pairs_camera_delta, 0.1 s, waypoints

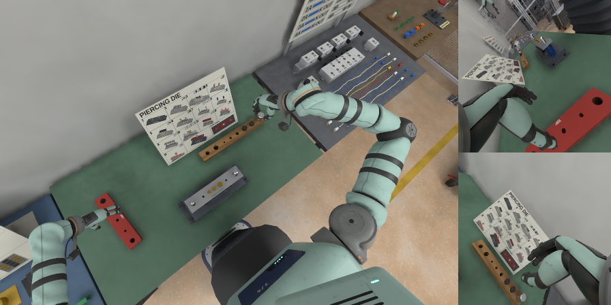R 112 -132 736, -9 36 93, -71 -68 19, 22, tips 12 22 105, 20 57 105, 6 57 106. L -452 249 800, -7 36 93, -71 64 -30, 72, tips 12 3 104, 20 -82 105, 5 -82 105. Base. Camera 1844, 8 -36 -93

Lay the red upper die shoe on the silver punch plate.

R: position x=+30 y=-36 z=+17 rotation rx=-0.5 ry=+2.0 rz=+5.1 grip=-1 thumb thumb_x=+0 thumb_y=+0 thumb_z=+0 | L: position x=-13 y=+14 z=+36 rotation rx=+0.0 ry=-0.6 rz=+0.5 grip=-1 thumb thumb_x=+0 thumb_y=+0 thumb_z=+1 index index_x=+0 index_y=+0 index_z=+0 middle middle_x=+0 middle_y=+0 middle_z=+0 | base forward=+0 left=+0 turn_left=+0.0
